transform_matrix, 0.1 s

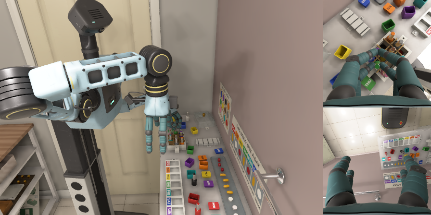R 364 -305 456, 0 0 -100, 0 100 0, 112, tips 19 -66 131, 19 66 131, -19 66 131, -19 -66 131. L 357 305 93, 46 -35 -82, -60 -80 0, 0, tips 18 8 130, 19 -5 130, -19 -12 131, -19 13 131. Base. Camera 468 -841 831, -15 87 -46, 99 14 -5
right matrix: -1.000 0.002 -0.002 0.364 0.002 1.000 0.001 -0.305 0.002 0.001 -1.000 0.456; gripper: 0.112; thumb: 0.019 -0.066 0.131; index: 0.019 0.066 0.131; middle: -0.019 0.066 0.131; ring: -0.019 -0.066 0.131
left matrix: 0.649 -0.604 0.462 0.357 -0.493 -0.797 -0.350 0.305 0.579 -0.001 -0.815 0.093; gripper: 0.000; thumb: 0.018 0.008 0.130; index: 0.019 -0.005 0.130; middle: -0.019 -0.012 0.131; ring: -0.019 0.013 0.131
base: 0.000 0.000 0.000

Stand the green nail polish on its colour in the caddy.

right matrix: -1.000 0.002 -0.001 0.364 0.002 1.000 0.001 -0.305 0.001 0.001 -1.000 0.456
left matrix: 0.650 -0.603 0.463 0.357 -0.493 -0.798 -0.348 0.305 0.579 -0.002 -0.816 0.077; thumb: 0.018 0.007 0.130; index: 0.019 -0.002 0.129; middle: -0.019 -0.006 0.130; ring: -0.019 0.006 0.129
